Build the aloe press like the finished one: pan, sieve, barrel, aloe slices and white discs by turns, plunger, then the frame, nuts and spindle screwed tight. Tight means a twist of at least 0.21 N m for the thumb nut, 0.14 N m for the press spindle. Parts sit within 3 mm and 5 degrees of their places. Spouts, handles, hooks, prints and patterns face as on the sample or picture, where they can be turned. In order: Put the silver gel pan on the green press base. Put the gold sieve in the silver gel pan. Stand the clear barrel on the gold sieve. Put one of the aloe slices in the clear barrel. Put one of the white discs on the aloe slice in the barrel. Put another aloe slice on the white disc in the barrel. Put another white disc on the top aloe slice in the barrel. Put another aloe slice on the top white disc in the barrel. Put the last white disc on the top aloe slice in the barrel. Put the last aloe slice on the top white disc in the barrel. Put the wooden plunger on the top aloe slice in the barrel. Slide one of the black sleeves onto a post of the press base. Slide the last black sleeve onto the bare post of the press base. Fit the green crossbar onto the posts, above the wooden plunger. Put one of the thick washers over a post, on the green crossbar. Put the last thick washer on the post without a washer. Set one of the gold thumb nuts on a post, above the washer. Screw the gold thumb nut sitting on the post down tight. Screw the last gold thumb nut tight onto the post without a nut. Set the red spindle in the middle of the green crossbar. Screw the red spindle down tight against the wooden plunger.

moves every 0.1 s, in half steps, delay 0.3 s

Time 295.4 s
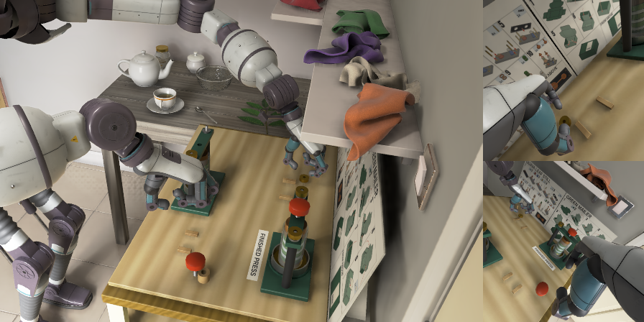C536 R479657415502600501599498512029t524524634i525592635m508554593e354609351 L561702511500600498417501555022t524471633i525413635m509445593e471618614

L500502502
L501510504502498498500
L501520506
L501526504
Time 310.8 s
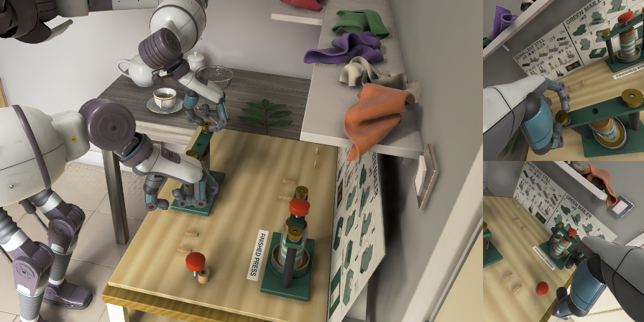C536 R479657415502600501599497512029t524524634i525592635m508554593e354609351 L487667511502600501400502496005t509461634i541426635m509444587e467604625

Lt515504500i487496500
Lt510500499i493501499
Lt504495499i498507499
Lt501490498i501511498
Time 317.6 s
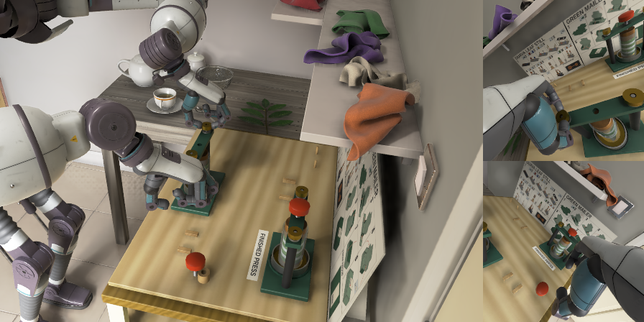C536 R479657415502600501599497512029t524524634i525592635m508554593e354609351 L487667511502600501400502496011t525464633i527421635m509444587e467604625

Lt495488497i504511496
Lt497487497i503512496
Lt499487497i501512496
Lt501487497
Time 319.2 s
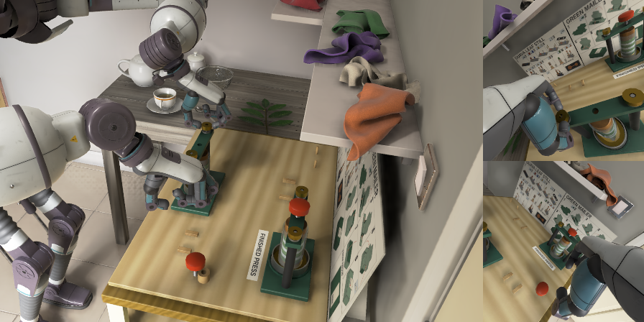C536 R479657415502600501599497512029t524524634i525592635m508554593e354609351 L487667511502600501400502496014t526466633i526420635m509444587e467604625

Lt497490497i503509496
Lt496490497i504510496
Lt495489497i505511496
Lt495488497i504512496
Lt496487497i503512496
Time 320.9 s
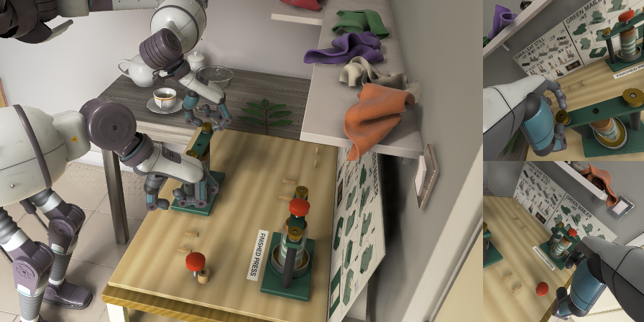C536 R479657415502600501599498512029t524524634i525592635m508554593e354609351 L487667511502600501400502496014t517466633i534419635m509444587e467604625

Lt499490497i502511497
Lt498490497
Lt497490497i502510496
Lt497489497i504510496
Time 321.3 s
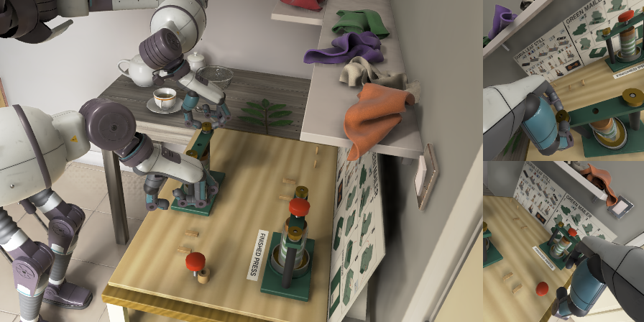C536 R479657415502600501599498512029t524524634i525592635m508554593e354609351 L487667511502600501400502496013t526466633i526421635m509444587e467604625

Lt496489497i505511496
Lt496488497i505511496
Lt496487497i503512496
Lt497487497i502512496
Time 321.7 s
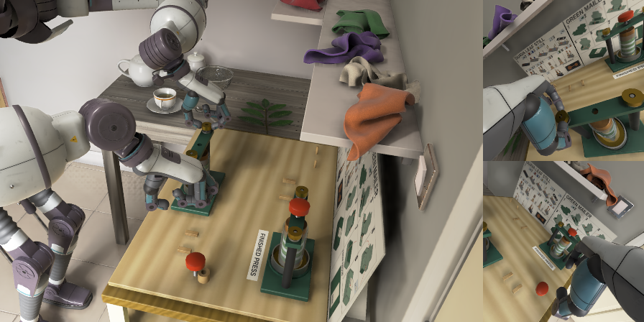C536 R479657415502600501599497512029t524524634i525592635m508554593e354609351 L487667511502600501400502496012t521465634i529421636m509444587e467604625

Lt499487497
Lt497497499i503503499
Lt497500499i503499499
Lt496502499i503497500
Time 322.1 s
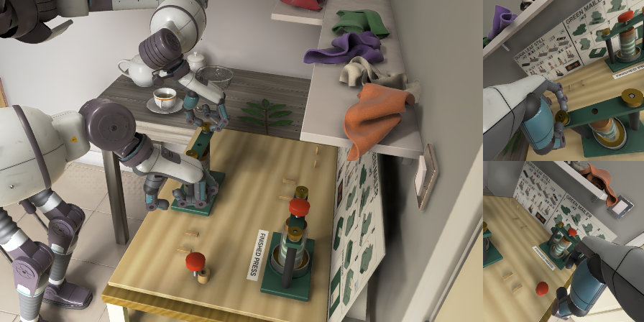C536 R479657415502600501599497512029t524524634i525592635m508554593e354609351 L487667511502600501400502496007t513461634i537425636m509444587e467604625

Lt499503500i501496500
Lt506504500i495494500
Lt513505500i488494500
Lt516504500i485495500
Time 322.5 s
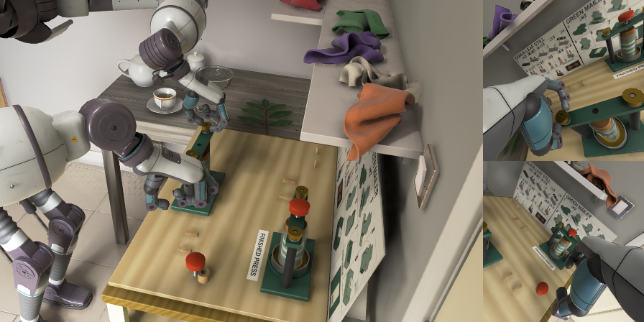C536 R479657415502600501599498512029t524524634i525592635m508554593e354609351 L487667511502600501400502496007t508461633i542424635m509444587e467604625

Lt512502500i490499500
Lt506497499i496505499
Lt502492498i501510498
Lt501489497i502511497
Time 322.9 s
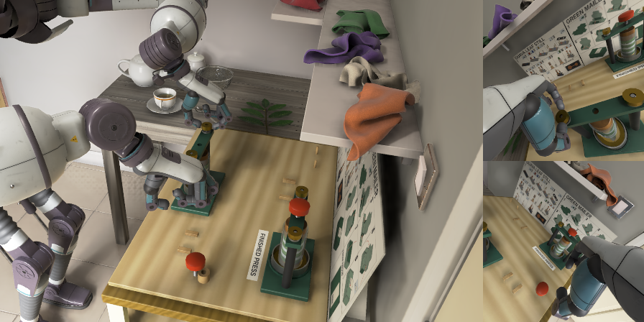C536 R479657415502600501599497512029t524524634i525592635m508554593e354609351 L487667511502600501400502496016t522467633i528417635m509444587e467604625

Lt499490498
Lt498490497
Lt497490497i503510496
L500502500t496490497i504510496
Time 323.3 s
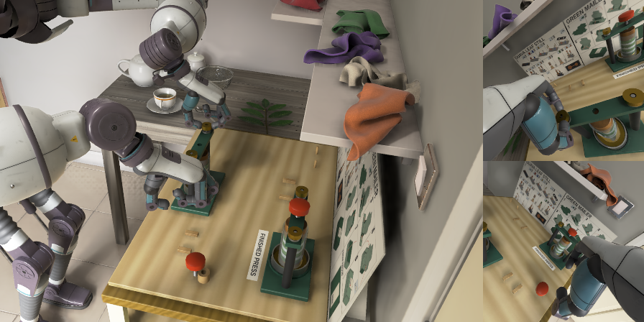C536 R479657415502600501599498512029t524524634i525592635m508554593e354609351 L487667511502600501400502496013t526465633i526421635m509444587e467604625

Lt496489497i505511496
Lt496488497i505511496
Lt497487497i504512496
Lt499487497
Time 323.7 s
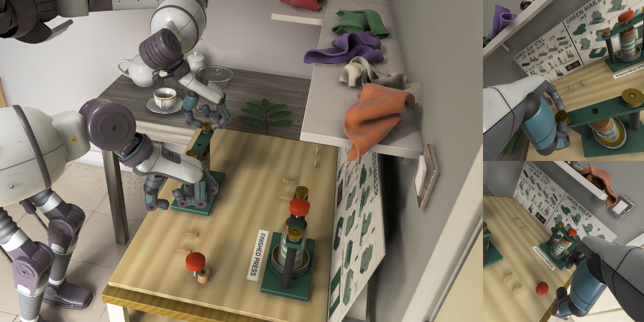C536 R479657415502600501599497512029t524524634i525592635m508554593e354609351 L487667511502600501400502496011t520464633i530422635m509444587e467604625

Lt501488497i499510497
Lt497499500i502501500
Lt496502500i503498500
Lt497503500i502497500
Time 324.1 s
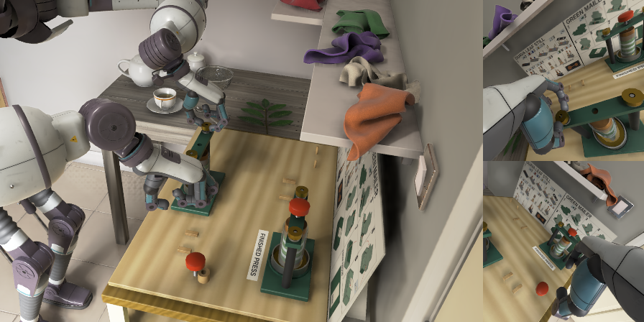C536 R479657415502600501599497512029t524524634i525592635m508554593e354609351 L487667511502600501400502496004t512460634i539426635m509444587e467604625

Lt503504499i498495499
Lt511505499i491493499
Lt516505500i486493500
Lt514503500i488497500
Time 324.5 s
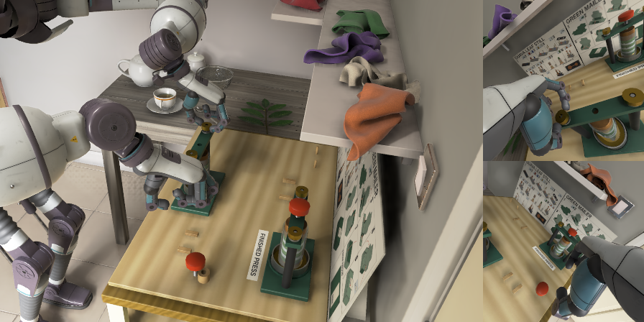C536 R479657415502600501599498512029t524524634i525592635m508554593e354609351 L487667511502600501400502496007t508461634i542424635m509444587e467604625

Lt508499499i494502500
Lt503494498i499508498
Lt501490498i501511498
Lt498491498i501510497
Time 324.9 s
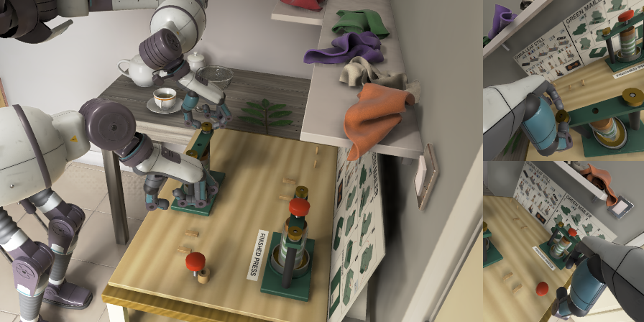C536 R479657415502600501599497512029t524524634i525592635m508554593e354609351 L487667511502600501400502496016t525467633i527418635m509444587e467604625

Lt498491498
Lt497491497i503509496
Lt496490497i504509497
Lt495490497i505510497
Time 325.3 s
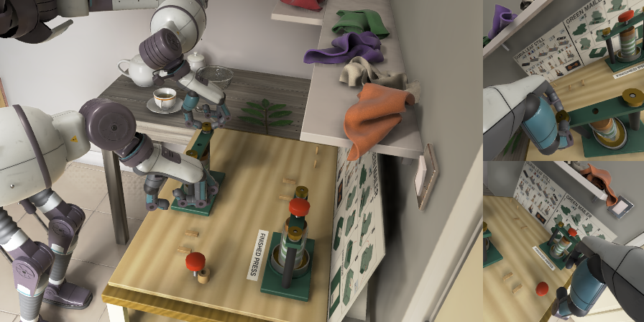C536 R479657415502600501599498512029t524524634i525592635m508554593e354609351 L487667511502600501400502496012t526465633i526422635m509444587e467604625

Lt495489497i505511496
Lt496488497i504512496
Lt497487497i502512496
Lt499487497i500511496
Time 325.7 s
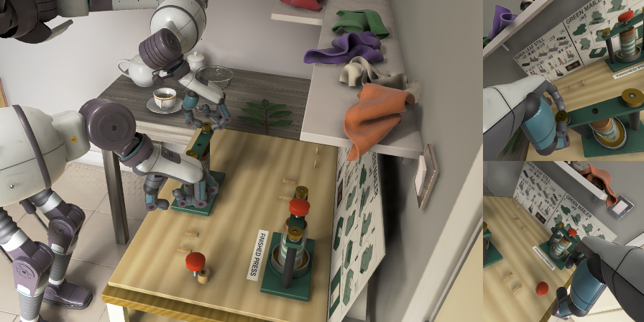C536 R479657415502600501599497512029t524524634i525592635m508554593e354609351 L487667511502600501400502496010t519463633i532422636m509444587e467604625

Lt497497499i502502499
Lt496500500i502499500
Lt496502500i502497500
L502502502t500504500i500496500
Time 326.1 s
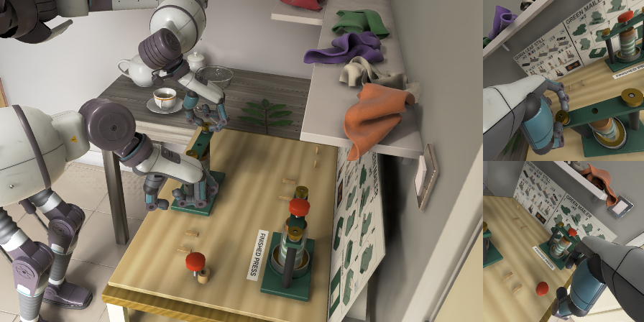C536 R479657415502600501599497512029t524524634i525592635m508554593e354609351 L487667511502600501400502496004t511460633i540427635m509444587e467604625

Lt508505500i494493500
Lt515505500i488493500
Lt516504500i486495500
Lt511500499i491500499
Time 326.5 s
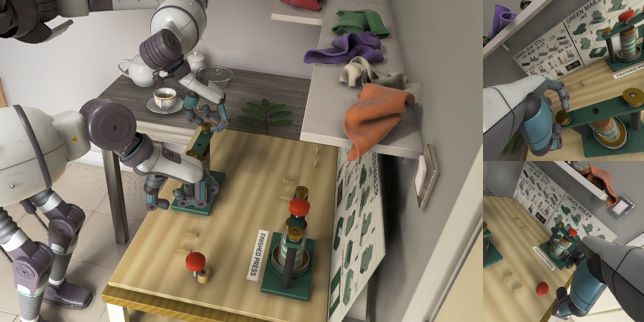C536 R479657415502600501599498512029t524524634i525592635m508554593e354609351 L487667511502600501400502496007t507462633i541424635m509444587e467604625

Lt505496499i497506499
Lt501491498i501510498
Lt501490498i502510498
Lt498491497i501509497
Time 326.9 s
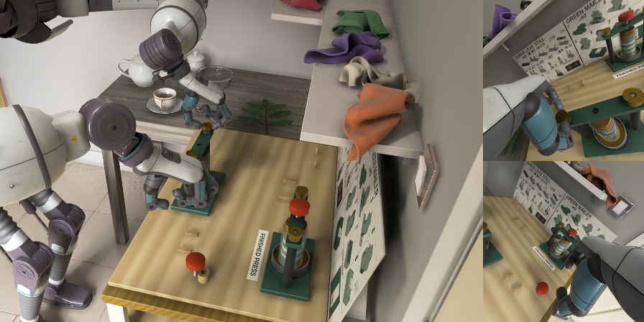C536 R479657415502600501599497512029t524524634i525592635m508554593e354609351 L487667511502600501400502496015t526466633i526418635m509444587e467604625

Lt497491497i502509497
Lt496491497i503509496
Lt496490497i505510496
Lt495489497i505511496
Lt495488497i504512496
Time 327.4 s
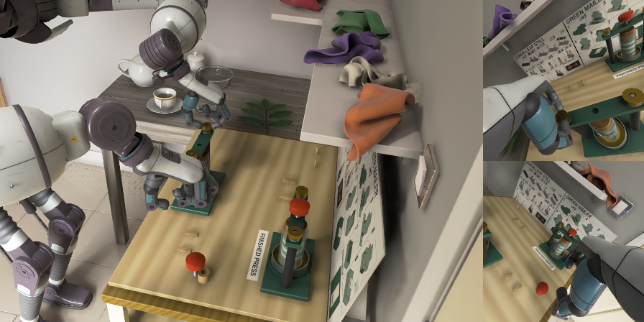C536 R479657415502600501599497512029t524524634i525592635m508554593e354609351 L487667511502600501400502496011t524464633i526421635m509444587e467604625

Lt496487497i503512496
Lt498487497i501512496
Lt501487497
Lt497499499i502500499
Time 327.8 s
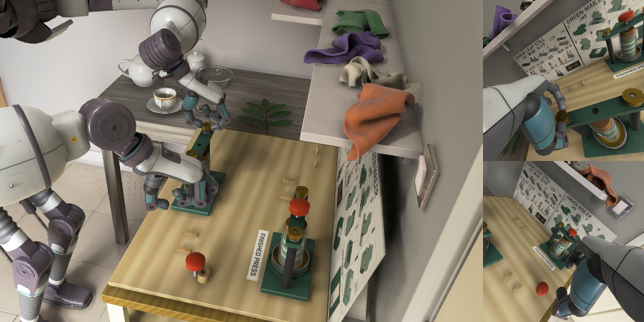C536 R479657415502600501599497512029t524524634i525592635m508554593e354609351 L487667511503600501400503496009t517463634i535423636m509444587e467604625

Lt496501499i502497500
Lt498503499
Lt505504500i497494500
Lt512505500i490493500
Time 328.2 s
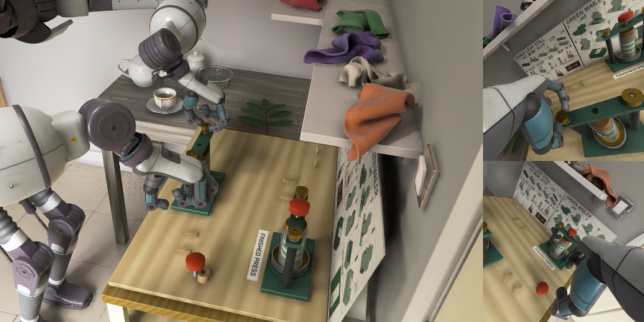C536 R479657415502600501599497512029t524524634i525592635m508554593e354609351 L487667511503600501400503496004t510460634i540427635m509444587e467604625

Lt516504500i486494500
Lt513502500i489498500
Lt507498499i495503499
Lt502493498i499509498
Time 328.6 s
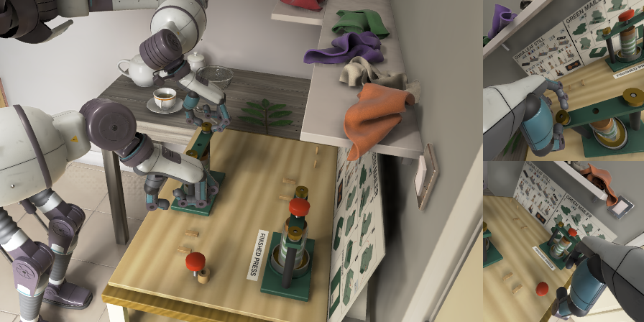C536 R479657415502600501599498512029t524524634i525592635m508554593e354609351 L487667511502600501400502496013t514465633i537420635m509444587e467604625

Lt501490497i501511497
Lt499490497
Lt498491498i502509497
Lt497490497i503509496
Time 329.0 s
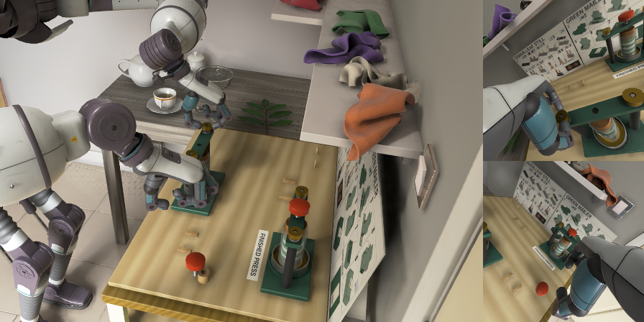C536 R479657415502600501599498512029t524524634i525592635m508554593e354609351 L487667511502600501400502496013t526466633i526421635m509444587e467604625

Lt496490497i505510496
Lt495489497i505511496
Lt495488497i505512496
Lt496487497i503512496
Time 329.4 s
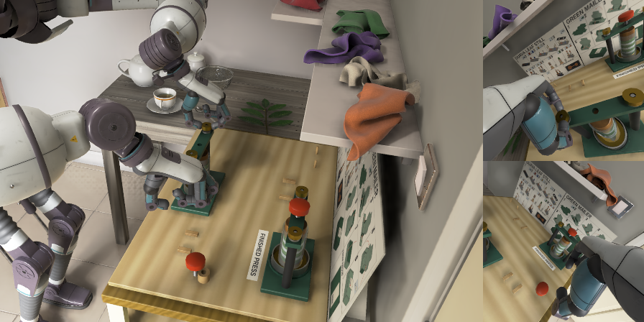C536 R479657415502600501599497512029t524524634i525592635m508554593e354609351 L487667511502600501400502496012t525465633i527421635m509444587e467604625

Lt498486497i501512496
Lt500487497i499511496
Lt497497499i502502499
Lt497501499i503499499
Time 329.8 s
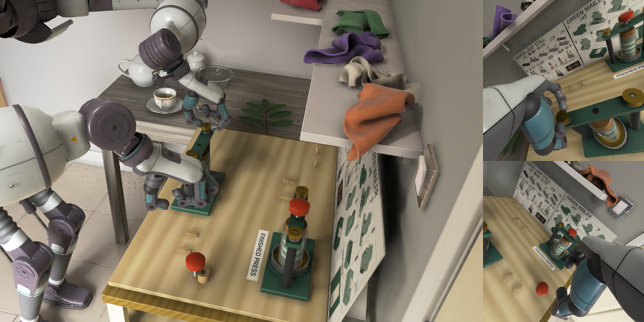C536 R479657415502600501599497512029t524524634i525592635m508554593e354609351 L487667511503600501400503496009t514463634i537424636m509444587e467604625

Lt497502499i502497499
Lt502503500i499495500
Lt509504500i492494500
Lt515505500i486494500
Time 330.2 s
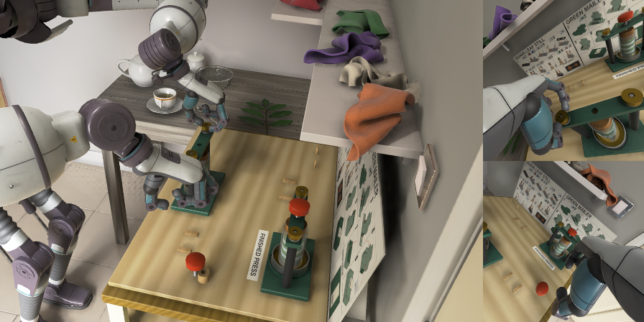C536 R479657415502600501599497512029t524524634i525592635m508554593e354609351 L487667511503600501400503496005t509461633i541426635m509444587e467604625

Lt515504500i487496500
Lt510500500i493501500
Lt504495499i498507499
Lt501490497i501511497
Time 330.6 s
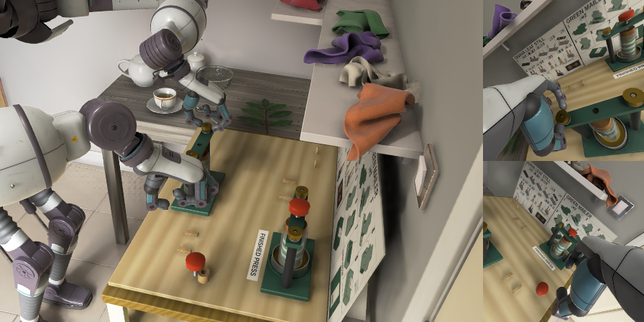C536 R479657415502600501599498512029t524524634i525592635m508554593e354609351 L487667511502600501400502496014t517465633i533419635m509444587e467604625

Lt499490497i502511497
hold
Lt497490497
Lt496489497i503510496
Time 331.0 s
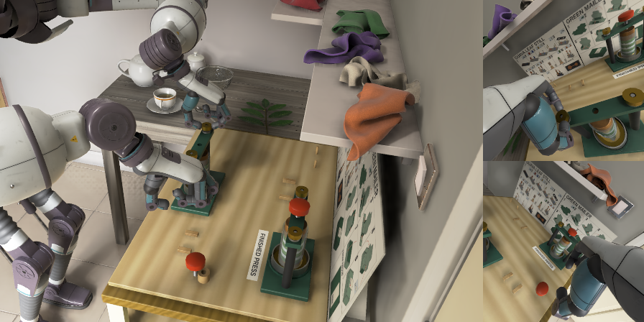C536 R479657415502600501599498512029t524524634i525592635m508554593e354609351 L487667511502600501400502496013t526466633i526421635m509444587e467604625

Lt495489497i505510496
Lt495488496i505511496
Lt496487496i504512496
Lt497486497i502512496
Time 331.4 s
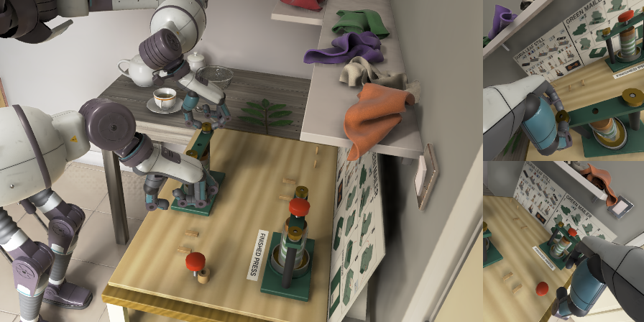C536 R479657415502600501599497512029t524524634i525592635m508554593e354609351 L487667511502600501400502496012t524465634i527421636m509444587e467604625

Li501511496
Lt497496500i503503500
Lt497500499i503500500
Lt496501499i503497500
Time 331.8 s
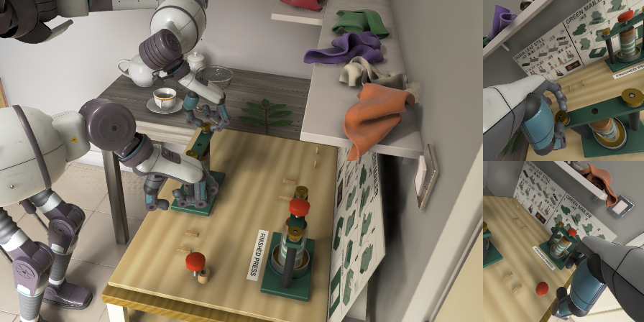C536 R479657415502600501599498512029t524524634i525592635m508554593e354609351 L487667511502600501400502496007t513462634i537425635m509444587e467604625

Lt499503499i501496499
Lt506504500i495494500
Lt513505500i488494500
Lt516504500i485495500
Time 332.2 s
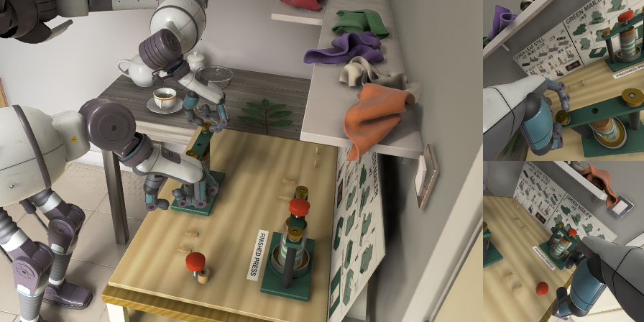C536 R479657415502600501599497512029t524524634i525592635m508554593e354609351 L487667511502600501400502496006t508461633i541425635m509444587e467604625

Lt512501499i490499499
Lt506497499i496505499
Lt502492498i501510498
Lt501490498i502511498
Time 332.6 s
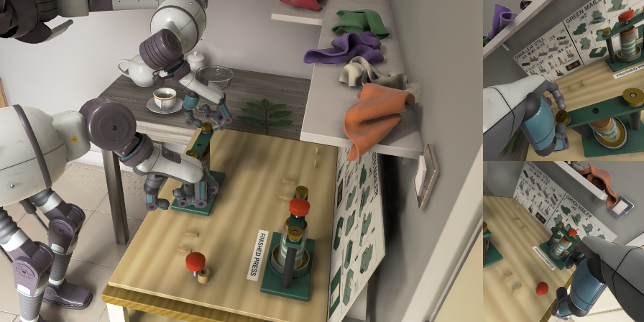C536 R479657415502600501599498512029t524524634i525592635m508554593e354609351 L487667511502600501400502496015t520466633i530418635m509444587e467604625

Lt499490498i502510497
Lt498490497
Lt497490497i503510496
L500502500t496489497i504510496
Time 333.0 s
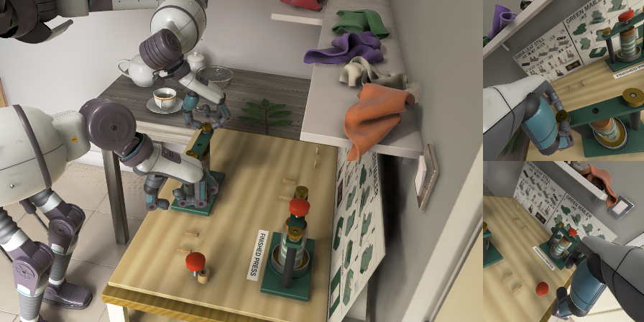C536 R479657415502600501599498512029t524524634i525592635m508554593e354609351 L487667511502600501400502496013t526466633i526421635m509444587e467604625

Lt496489497i505511496
Lt496488497i504511496
Lt497487497i503511496
Lt499487497i502511496
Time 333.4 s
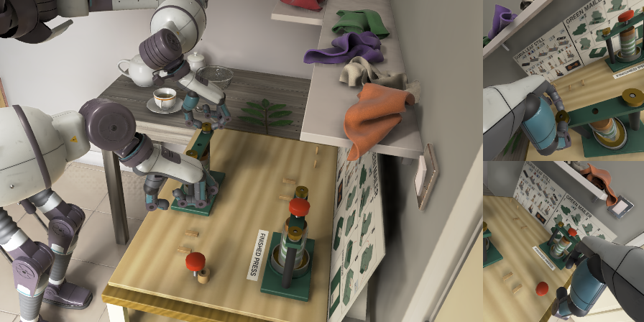C536 R479657415502600501599497512029t524524634i525592635m508554593e354609351 L487667511502600501400502496011t521464634i529422636m509444587e467604625

Lt501488497
Lt497499500i503501500
Lt496502499i503497500
Lt497503499
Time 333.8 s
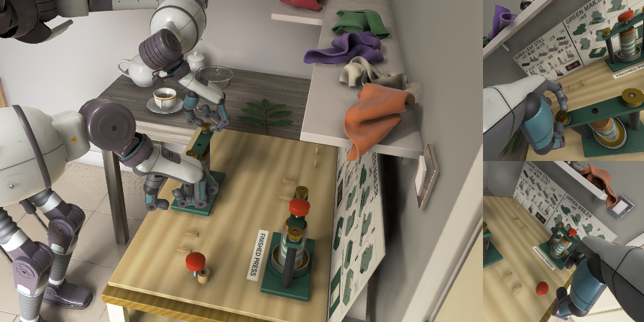C536 R479657415502600501599497512029t524524634i525592635m508554593e354609351 L487667511502600501400502496005t512460634i538426635m509444587e467604625

Lt503504500i497495500
Lt511505500i491493500
Lt516505500i486494500
Lt514503500i488497500
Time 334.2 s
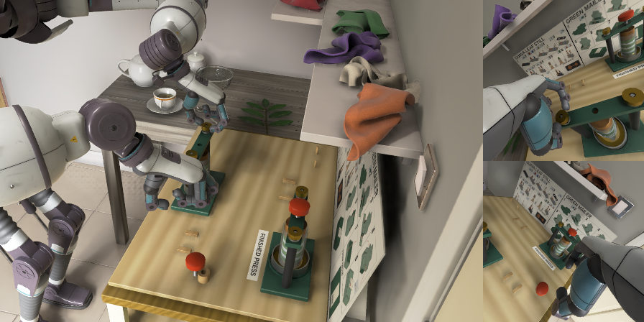C536 R479657415502600501599497512029t524524634i525592635m508554593e354609351 L487667511502600501400502496006t508461633i542425635m509444587e467605625

Lt508498499i493502499
Lt503494498i499508498
Lt501490498i501511498
Lt499491498i502510498
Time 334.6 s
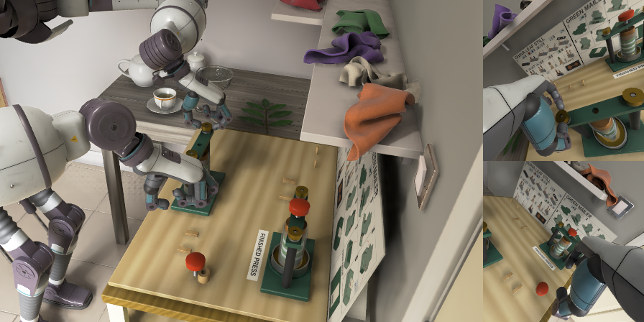C536 R479657415502600501599497512029t524524634i525592635m508554593e354609351 L487667511502600501400502496016t523467633i528418635m509444587e467605625

Lt498491498i502509497
L500502500t497490497i503509496
Lt496490497i503509496
Lt496490497i505510496
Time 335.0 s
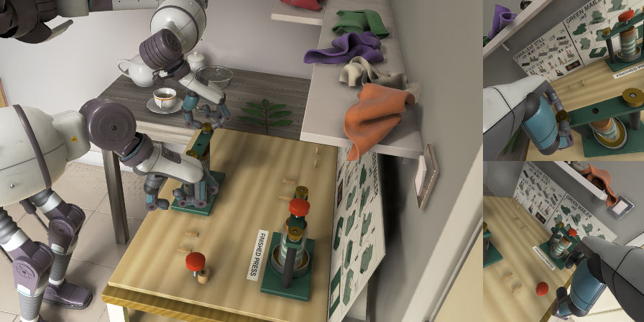C536 R479657415502600501599497512029t524524634i525592635m508554593e354609351 L487667511502600501400502496012t526465633i526422635m509444587e467604625

Lt496489497i505511496
Lt496488497i504511496
Lt497487497i501511496
Lt499487497i500511497
